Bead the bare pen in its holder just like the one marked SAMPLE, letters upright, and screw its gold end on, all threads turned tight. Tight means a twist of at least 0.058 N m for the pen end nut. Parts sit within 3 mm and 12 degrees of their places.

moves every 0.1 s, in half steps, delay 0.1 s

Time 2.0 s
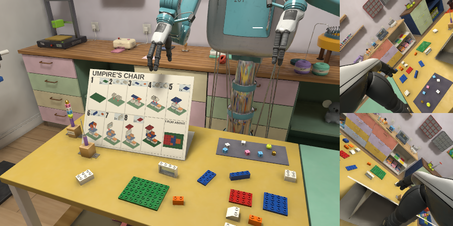C529 R492567471500600500453500412096t515488623i521606624m504606625e510558553 L587556445500600500547500588096t515512623i521394624m504394625e668529457

hold
B500499503
B501497511
B502495522
B503492534
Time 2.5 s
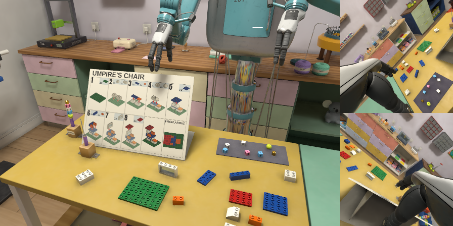C529 R494567468500600500456500410096t515488623i521606624m504606625e509558550 L589556445500600500544500590096t515512623i521394624m504394625e670529460

B504489544
B505487553
B506486560
B506484567
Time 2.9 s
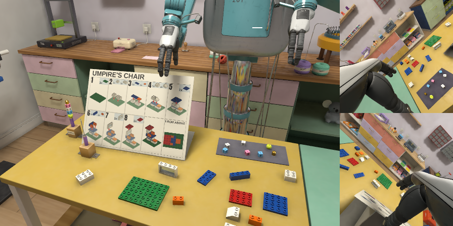C529 R502567453500600500470500405096t515488623i521606624m504606625e505558537 L600555446500600500530500596096t515512623i521394624m504394625e678529473

B507483572
B508482576
B508482578
B507482578
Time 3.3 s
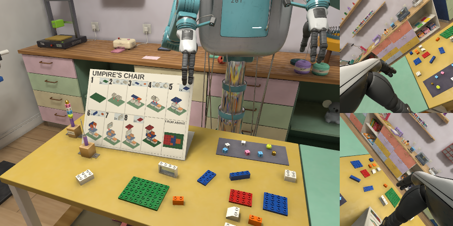C529 R519567435500600500493500400096t515488623i521606624m504606625e503557517 L616556450500600500507500600096t515512623i521394624m504394625e686529494

B507482577
B507482574
B507484569
B506485562
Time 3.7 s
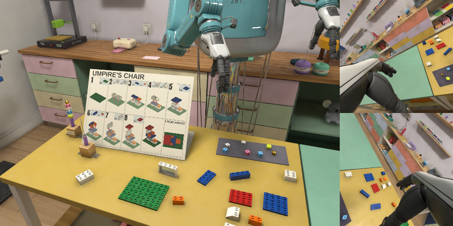C529 R540567421500600500515500401096t515488623i521606624m504606625e505557498 L631555458500600500485500599096t515512623i521394624m504394625e688529516

B505487554
B504489546
B503492537
B502494526
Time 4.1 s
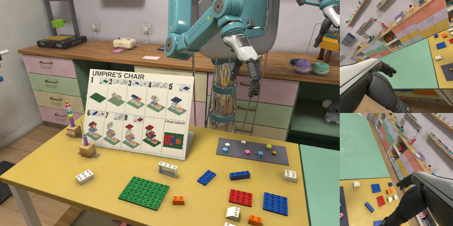C529 R554567415500600500530500404096t515488623i521606624m504606625e509557486 L639555464500600500470500596096t515512623i521394624m504394625e688529531

B502496515
hold
hold
hold
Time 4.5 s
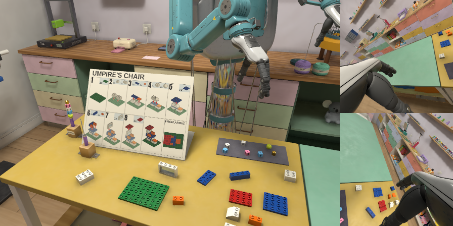C529 R557567414500600500532500405096t515488623i521606624m504606625e510558483 L640556465500600500468500595096t515512623i521394624m504394625e687529533

hold
hold
hold
hold
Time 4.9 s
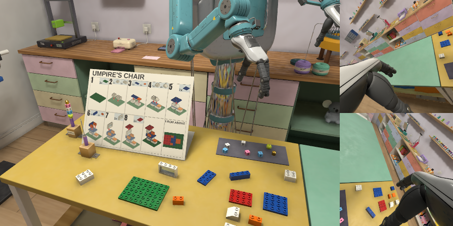C529 R557567414500600500532500405096t515488623i521606624m504606625e510558483 L640556466500600500468500595096t515512623i521394624m504394625e687529533

Ri498500500m500487500
Ri496500500m500461491
Ri495500500m501443468
Rm502452453
Ri498500500m502475459
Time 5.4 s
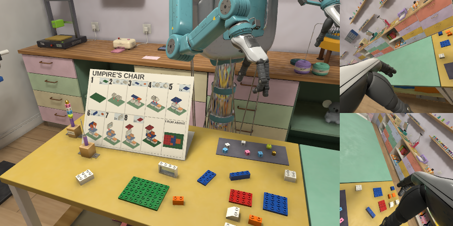C529 R557567414500600500532500405079t515488623i517605624m505557607e510558483 L640556466500600500468500595096t515512623i521394624m504394625e687529533

hold
hold
Rm500500498
R504506502500502500500t500504501i499496501
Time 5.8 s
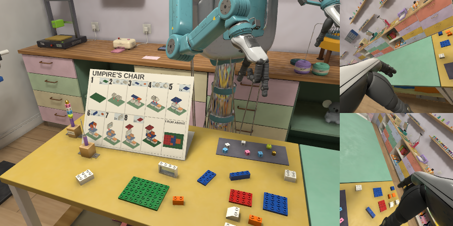C529 R557567414500600500532500405072t515488623i516605624m506543575e510558483 L640556466500600500468500595096t515512623i521394624m504394625e687529533

R511522509500506500500t500510501i499490501
R521542515500510500500t500511501i500489501e495508518
R531558522500516500500t500513500i500487500e493510522
R536572528500522500500t500512500i500487500e495512522
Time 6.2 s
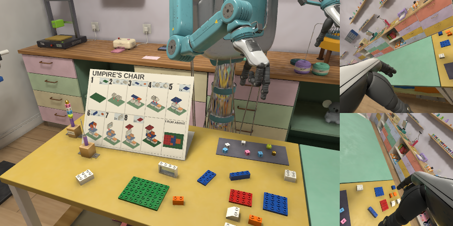C529 R560573416500600500527500404056t515498624i515594625m506543575e509559487 L640555466500600500468500595096t515512623i521394624m504394625e687529533

R542582533500526500500t500513500i500487500e505514524
R546588533500528500500t500514500i500487500e505508516
R548590533500530500500t500512500i500488500e510502505
R546590533500532500500t500510500i500488500e514498495
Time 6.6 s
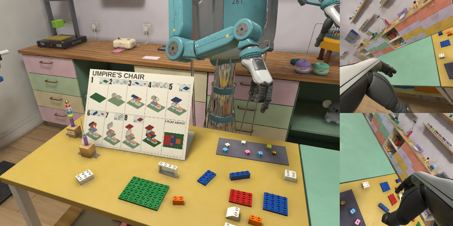C529 R569590423500600500508500400033t515513624i515578625m506543575e511561490 L640555466500600500468500595096t515512623i521394624m504394625e687529533

R546590535500534498500t500509500i500495500e528500498
R546588533498532498500t500507500i500495500e547504513
R546588533498530500500t500501500i500496500m500500499e565506526
R544586535500528500500t500499500i500499500e570504528
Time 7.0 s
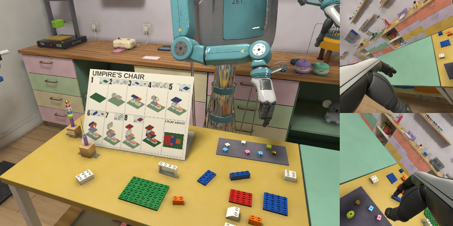C529 R579609430500600500485500401018t515523624i515570625m506543575e520561492 L640555466500600500468500595096t515512623i521394624m504394625e687529533

R542580533500526500500t500501500i500499500e567498520
R536568526500520500500t500506499i500496499e556490505
R529552520500514498500t500503500i500499500m500500501e543486493
R517536513500510498500t500503499i500496499m500501500e527488490
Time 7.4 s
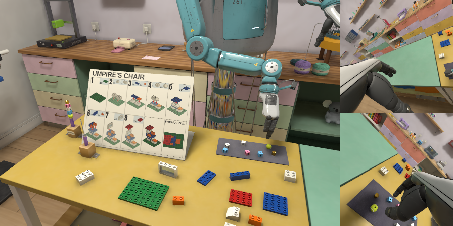C529 R587625436499600500469500405015t515525624i515567625m506543574e532560493 L640556466500600500468500595096t515512623i521394624m504394625e687529533

R508518506t500499500i500502500m500500501
hold
hold
hold
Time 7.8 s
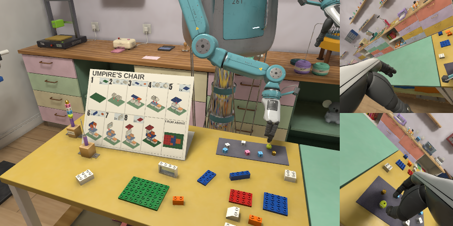C529 R588628437500600500466500406015t515526624i516568625m506543575e534559493 L640556466500600500468500595096t515512623i521394624m504394625e687529533

R500514500e504494492
R502528498e513488485
R506538496e521486481
R506540498e527484484
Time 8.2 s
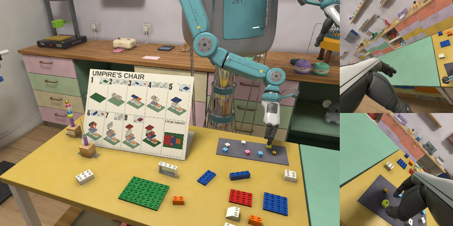C529 R589633437500600500466500406016t515526624i516568625m506543575e536557490 L640556466500600500468500595096t515512623i521394624m504394625e687529533

R504530498e523486489
R502516498e516490493
R500512500e510494495
R500508498e506494494
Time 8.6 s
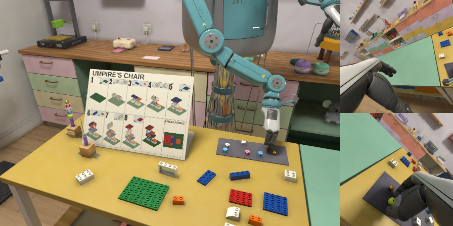C529 R589638437500600500466500406016t515526624i516568625m506543575e540554489 L640556466500600500468500595096t515512623i521394624m504394625e687529533

Re504498496
R500502500
Rt500502500i500499500m500500499
Rt500506499i500495499m500500497
Rt501510498i501491498
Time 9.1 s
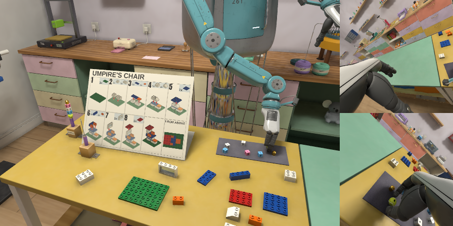C529 R590638436500600500466500406014t515527624i516567625m506543574e541554488 L640556466500600500468500595096t515512623i521394624m504394625e687529533

R500500502m500500497
R500496500t501507499i501494499m500500497
Rt500505499m500500497
R500498500t500505499i500495499m500500497e498498492
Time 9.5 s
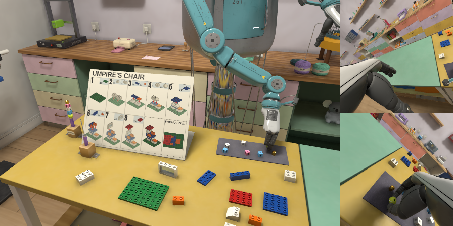C529 R590638436500600500466500406006t516533623i516562624m506543570e540554488 L640556466500600500468500595096t515512623i521394624m504394625e687529533

Rt500506499i500494499m500500497
Rm500500497
Rt500507498i501493498m500500497
Ri501492498m500500497
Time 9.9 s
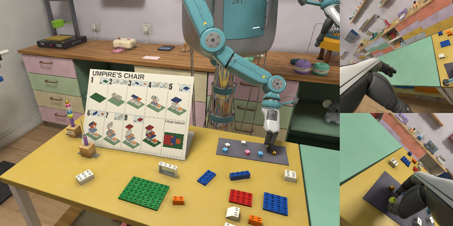C529 R590638437500600500466500406005t516533623i516562624m506543566e540554487 L640556466500600500468500595096t515512623i521394624m504394625e687529533

Rt500508498
Rm500501498
R500490498
R498472498e477502485
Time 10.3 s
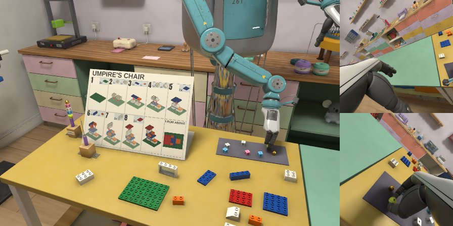C529 R590637436500600500466500406005t516533624i516562625m507544563e539554487 L640556466500600500468500595096t515512623i521394624m504394625e687529533

R484460497500502500500e454502471
R462458494500504500500e436504470
R436460490500508500500e421506475
R417460487500510500500e409506480
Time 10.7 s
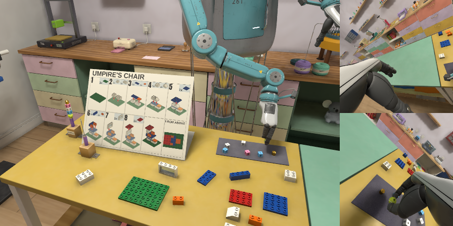C529 R582629435500600499463500407005t516533624i516562625m507544563e527555482 L640556466500600500468500595096t515512623i521394624m504394625e687529533

R403460484502512500500e402506492
R395462481502514500500e404504498
R393462479500514502500e406496498
R395462479500514502500e410488496
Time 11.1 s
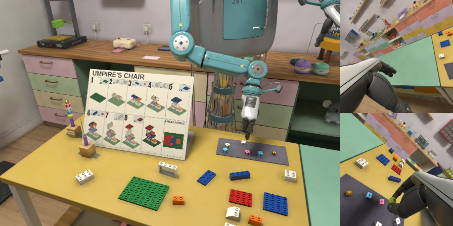C529 R561620431500600500454500411005t516533624i516562625m507544563e506555480 L640556466500600500468500595096t515512623i521394624m504394625e687529533

R395460481500516500500e414480497
R395460481500516500500
R393462481502516502500
R395464483502516502500
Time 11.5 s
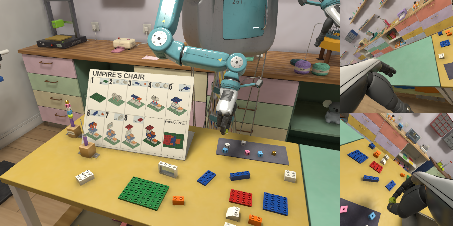C529 R539612428500600500445500417005t516533624i516562625m507544563e488551480 L640556466500600500468500595096t515512623i521394624m504394625e687529533

R393466485500516500500
R393466487500518500500e423460507
R390468489500518500500e425454509
R390472493500518500500e429452514
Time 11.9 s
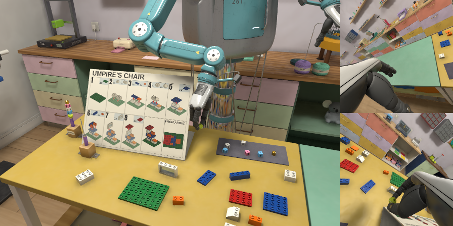C529 R517605425500600500435500424005t516533624i516562625m507544563e472543483 L640556466500600500468500595096t515512623i521394624m504394625e687529533

R390476499500516500500
R389482505502516502500
R387486509502518502500
R387488513500518500500
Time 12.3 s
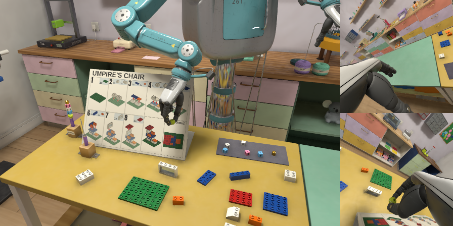C529 R494601426500600500426500432005t516533624i516562625m507544563e458532487 L640556466500600500468500595096t515512623i521394624m504394625e687529533

R387488515500516500500
R387490515500516502500
R387490513500516502500
R389490513500516500500
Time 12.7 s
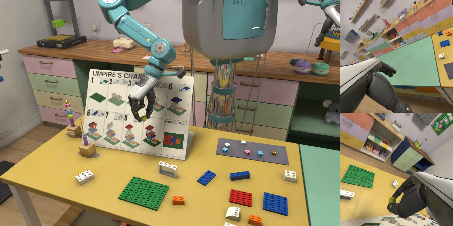C529 R470599429500600500419500442005t516533624i516562625m507544563e448517492 L640556466500600500468500595096t515512623i521394624m504394625e687529533

R389490513500516500500
R387490513500516500500
R387490513500514500500
R387490513502514500500
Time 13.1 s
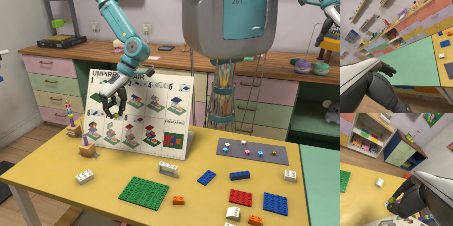C529 R447597431500600500413500451005t516533624i516562625m507544563e443501493 L640556466500600500468500595096t515512623i521394624m504394625e687529533

R391490513502512500500
R397490514500510502500
R413492511500510502500
R433492508
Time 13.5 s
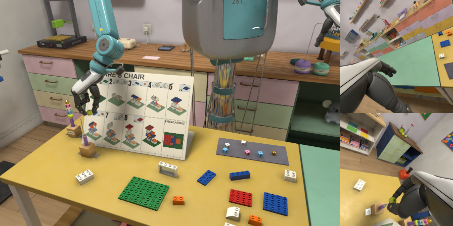C529 R426595434500600500409500458005t516533624i516562625m507544563e443492492 L640556466500600500468500595096t515512623i521394624m504394625e687529533

R458496505500504500500
R480498503
hold
Rt499508498i502491498m500501499
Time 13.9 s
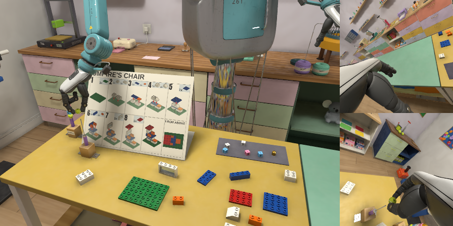C529 R420594434500600500409500460005t516533624i516562625m507544563e443491491 L640556466500600500468500595096t515512623i521394624m504394625e687529533

hold
hold
R502504500
R502510502
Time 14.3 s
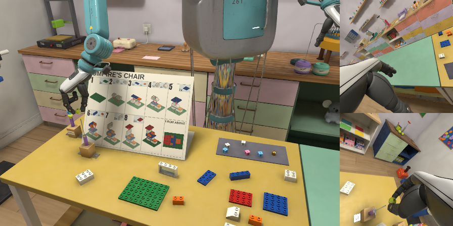C529 R420595435500600500409500460006t514533624i517561625m506545562e443491492 L640556466500600500468500595096t515512623i521394624m504394625e687529533

R502512502
R502512502
R502510500t501509498i500491497
R502512500
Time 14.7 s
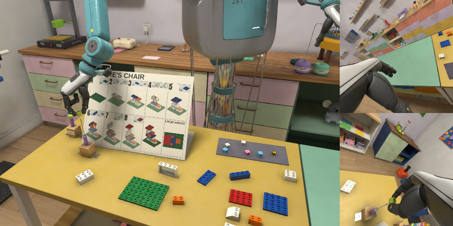C529 R421597435500600500408500460006t514533624i516561625m507545562e443493492 L640556466500600500468500595096t515512623i521394624m504394625e687529533

R502512500
R500512500
R500512500
R500512500
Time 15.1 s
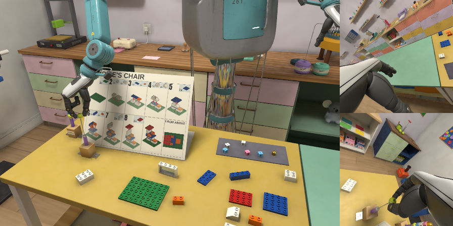C529 R421600435500600500408500460006t514533624i515561625m507545562e443496493 L640556466500600500468500595096t515512623i521394624m504394625e687529533

R500512500
R500508500
hold
hold
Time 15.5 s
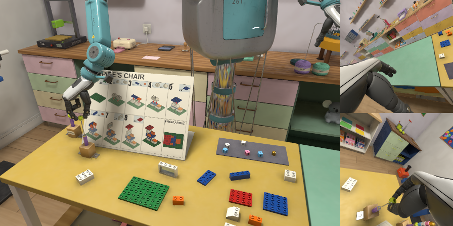C529 R421601435500600500409500460006t514533624i515561625m507545562e443498493 L640556466500600500468500595096t515512623i521394624m504394625e687529533

R500516500
R500532500
R500546500
R498548500
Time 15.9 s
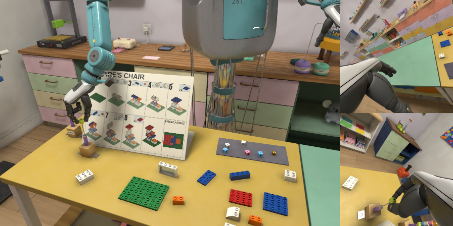C529 R421607435500600500409500460006t514533624i515561625m507545562e443505494 L640556466500600500468500595096t515512623i521394624m504394625e687529533

R500548500
R500542500
R500530500t502509497
R500520500e506516496
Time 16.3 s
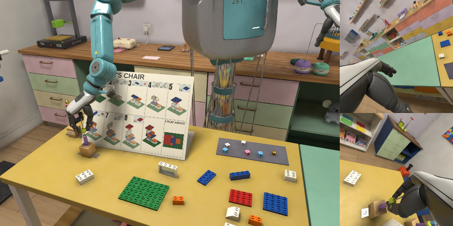C529 R421616435500600500408500460006t515533624i515561625m507545562e445515495 L640556466500600500468500595096t515512623i521394624m504394625e687529533

R500510500
hold
hold
hold
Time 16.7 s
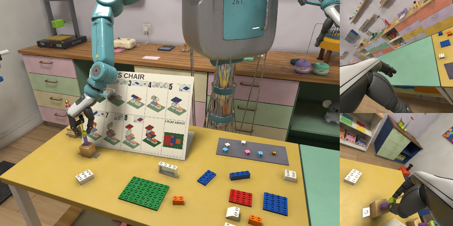C529 R421617435500600500409500460005t516533624i515561625m507545562e446515495 L640555466500600500468500595096t515512623i521394624m504394625e687530533

Rt500505499i501495499
Rt499500500i500499500
Rt500499500i500501500
Rt500498500i500502500
Rt500498500i500502500
